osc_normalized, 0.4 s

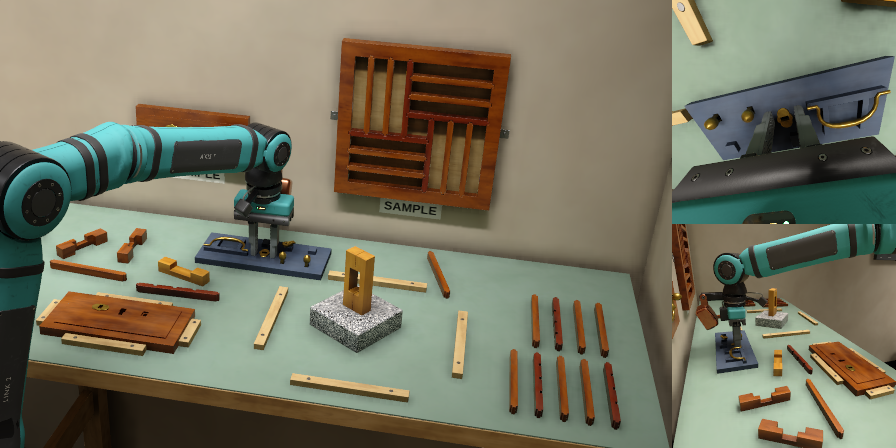R 553 -498 887, 0 -1 -100, 34 94 -1, 29. Camera -1019 -355 1777, 87 -16 -46, -16 -99 5

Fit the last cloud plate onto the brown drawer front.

[0.000, 0.000, 0.000, 0.000, 0.000, 0.000, 1.00]
